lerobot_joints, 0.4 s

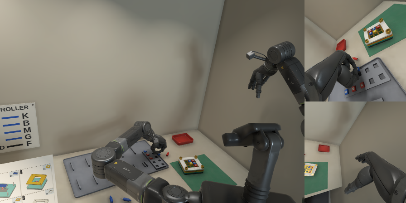R joints 148 8 -78 42 -94 106 -145, 545 -85 1294, 0 0 -100, 100 -1 0, 96, tips 15 -12 123, 21 106 124, 4 106 125, -13 107 122, -28 104 102. L joints 93 63 -79 87 105 -57 -31, 584 308 840, 5 -5 -100, -66 75 -8, 0, tips 17 -39 105, 19 -53 107, 6 -45 64, -10 -42 58, -22 -41 52. Torso joints 163. Base. Camera -459 280 1599, 92 8 -39, 14 -99 10
{"right_j1.pos": 147.7, "right_j2.pos": 8.2, "right_j3.pos": -77.6, "right_j4.pos": 42.4, "right_j5.pos": -94.0, "right_j6.pos": 106.1, "right_j7.pos": -145.1, "right_grip.pos": 100, "right_thumb_x.pos": 15.0, "right_thumb_y.pos": -12.0, "right_thumb_z.pos": 123.1, "right_index_x.pos": 21.1, "right_index_y.pos": 105.6, "right_index_z.pos": 124.2, "right_middle_x.pos": 3.9, "right_middle_y.pos": 106.3, "right_middle_z.pos": 125.3, "right_ring_x.pos": -12.5, "right_ring_y.pos": 106.7, "right_ring_z.pos": 121.6, "right_little_x.pos": -28.1, "right_little_y.pos": 104.4, "right_little_z.pos": 102.2, "left_j1.pos": 92.6, "left_j2.pos": 63.1, "left_j3.pos": -78.5, "left_j4.pos": 87.0, "left_j5.pos": 105.4, "left_j6.pos": -56.7, "left_j7.pos": -30.6, "left_grip.pos": 0, "left_thumb_x.pos": 17.2, "left_thumb_y.pos": -38.6, "left_thumb_z.pos": 105.4, "left_index_x.pos": 19.1, "left_index_y.pos": -52.8, "left_index_z.pos": 107.0, "left_middle_x.pos": 6.4, "left_middle_y.pos": -44.8, "left_middle_z.pos": 64.1, "left_ring_x.pos": -9.9, "left_ring_y.pos": -41.8, "left_ring_z.pos": 57.7, "left_little_x.pos": -21.7, "left_little_y.pos": -41.1, "left_little_z.pos": 52.4, "t1.pos": 163.1, "forward.pos": 0.0, "left.pos": 0.0, "turn_left.pos": 0.0}

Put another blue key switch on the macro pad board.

{"right_j1.pos": 147.6, "right_j2.pos": 8.2, "right_j3.pos": -77.6, "right_j4.pos": 42.5, "right_j5.pos": -94.0, "right_j6.pos": 106.1, "right_j7.pos": -145.1, "right_grip.pos": 100, "right_thumb_x.pos": 14.9, "right_thumb_y.pos": -12.0, "right_thumb_z.pos": 123.1, "right_index_x.pos": 21.1, "right_index_y.pos": 105.6, "right_index_z.pos": 124.3, "right_middle_x.pos": 3.9, "right_middle_y.pos": 106.3, "right_middle_z.pos": 125.3, "right_ring_x.pos": -12.6, "right_ring_y.pos": 106.7, "right_ring_z.pos": 121.6, "right_little_x.pos": -28.2, "right_little_y.pos": 104.3, "right_little_z.pos": 102.2, "left_j1.pos": 96.8, "left_j2.pos": 58.6, "left_j3.pos": -79.8, "left_j4.pos": 94.9, "left_j5.pos": 103.4, "left_j6.pos": -57.9, "left_j7.pos": -23.4, "left_grip.pos": 0, "left_thumb_x.pos": 17.2, "left_thumb_y.pos": -39.6, "left_thumb_z.pos": 105.4, "left_index_x.pos": 19.1, "left_index_y.pos": -50.9, "left_index_z.pos": 107.1, "left_middle_x.pos": 6.4, "left_middle_y.pos": -43.6, "left_middle_z.pos": 67.4, "left_ring_x.pos": -9.9, "left_ring_y.pos": -41.2, "left_ring_z.pos": 59.7, "left_little_x.pos": -20.7, "left_little_y.pos": -40.1, "left_little_z.pos": 54.5, "t1.pos": 163.5, "forward.pos": 0.1, "left.pos": 0.0, "turn_left.pos": 0.0}
